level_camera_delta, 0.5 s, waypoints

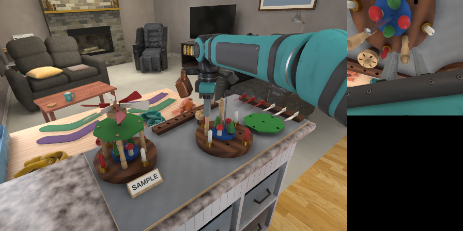R 108 341 647, 0 100 0, -27 0 -96, 30. Camera 1350, -3 48 88, 100 5 0

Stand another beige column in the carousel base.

R502454510
